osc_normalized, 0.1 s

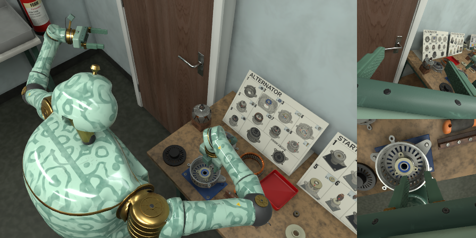R 402 -130 168, 2 -1 -100, 0 -100 1, 29. L 383 566 408, 77 -63 -15, -61 -78 12, 110. Base. Camera -71 -521 1283, 38 47 -80, 76 -65 -3

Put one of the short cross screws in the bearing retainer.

[0.006, -0.094, -0.057, 0.000, -0.004, 0.000, 0.58, 0.000, 0.000, 0.000, 0.000, 0.000, 0.000, -1.00, 0.000, 0.000, 0.000]
